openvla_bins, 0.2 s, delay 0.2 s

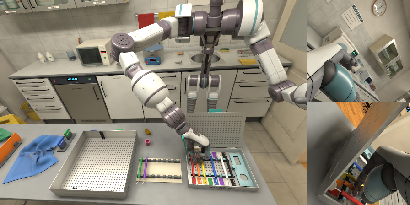R 211 273 713, 3 97 26, 98 2 -20, 0, tips 22 48 153, 25 68 156, 9 54 93. L 452 30 389, -100 6 4, 0 -50 87, 119, tips 21 14 152, 30 -130 154, 6 -130 154. Base. Camera 703, -8 -80 -60

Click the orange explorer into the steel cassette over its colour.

128 131 129 128 128 128 0 128 131 127 129 125 127 128 128 125 128 128 128 128 128 128 255 128 128 128 128 128 128 128 128 128 128 128 128
